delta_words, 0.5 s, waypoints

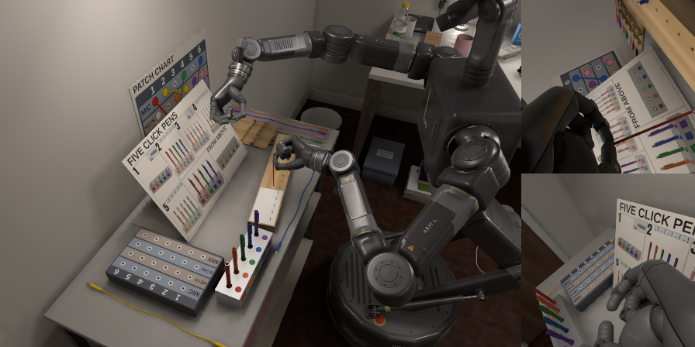R -72 637 842, 34 53 -78, -94 17 -29, 4, tips 17 33 106, 18 61 108, 6 43 74, -10 40 66, -21 39 60. L 32 752 819, -96 29 -2, 2 0 -100, 0, tips 18 -39 106, 20 -51 108, 7 -44 65, -10 -40 59, -21 -41 53. Base. Camera 1695, 0 70 71, 100 0 0

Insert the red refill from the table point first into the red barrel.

R right 0t500500500i500500500m500501500r500499500l500500500 L left 75 up 50 near 89 ccw 11 open 1t501496498i500504498m500499499r500500500l500499499
